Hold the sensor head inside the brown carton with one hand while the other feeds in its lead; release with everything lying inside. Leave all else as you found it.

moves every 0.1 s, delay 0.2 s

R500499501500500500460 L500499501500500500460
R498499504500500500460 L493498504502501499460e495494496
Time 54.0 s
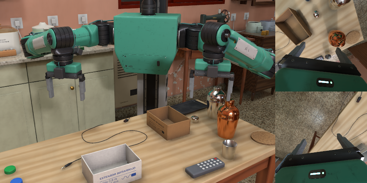C521 R438596488501600500597499477110e388562563 L564590474500600500598500478110e629573527

R497500508500500500460e495496505 L482497509505503497460e488482490
R494501513499500500460e490492509 L466496515508505494460e476473483
R492501517499500500473e488493511 L455495520512507492500e465464478
R491501519500500500500 L448497522514508491500
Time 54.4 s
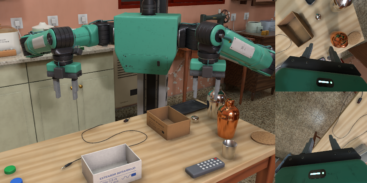C521 R438597490500600500597500477045e386562564 L559590476503600505597498475047e628570526

R492501518 L446501523515509492500e449465479
R494501515 L446505524516509492500e445469482
R496500511 L447507524516508493500e441475485
R498500507 L446510523517507493500e435481488
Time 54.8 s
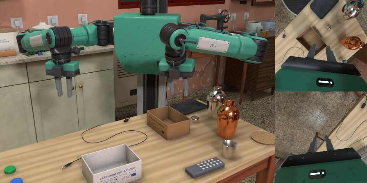C521 R434598497500600500597500477029e381560570 L537590485518595525592492463036e610555517

L446510523517507494500e431482492
L448511523516507495500e431484497
L450513522516507495500e428489502
L455518520514506496500e432497505
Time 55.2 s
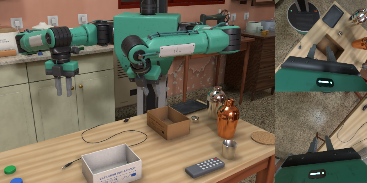C521 R433598499500600500597500477029e379560572 L511595496532582547586495450036e577544512

L460524518511504497500e441508507
R501499501 L470531514507502498500e456516507
L480536510503501500500e468523503
L488534506501501500500e481524503
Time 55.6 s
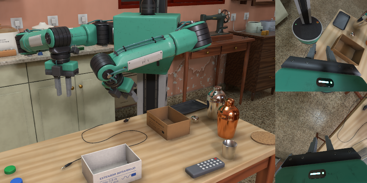C521 R433598499500600500597500477029e379560572 L495603503540572557583499444036e557543514

L493527505e487521502
L496517503e491513502
hold
L501500501
